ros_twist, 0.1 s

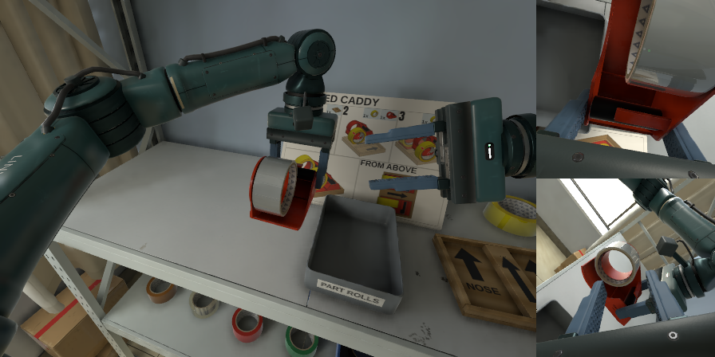R 420 -26 273, -6 96 -26, 40 26 88, 48. L 504 91 177, -8 1 -100, 7 100 0, 75. Base. Head 17 33. Camera 115 26 425, 80 25 -54, 30 -95 0

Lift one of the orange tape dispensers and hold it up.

right_twist: {linear: {x: 0.019, y: 0.048, z: 0.016}, angular: {x: 0.65, y: 0.07, z: -0.14}}
right_gripper: {position: 0.048}
left_twist: {linear: {x: 0.005, y: -0.027, z: 0.179}, angular: {x: 0.00, y: -0.01, z: 0.20}}
left_gripper: {position: 0.060}
cmd_vel: {linear: {x: 0.000, y: 0.000}, angular: {z: 0.00}}
head: {pan: 0.00, tilt: 0.00}
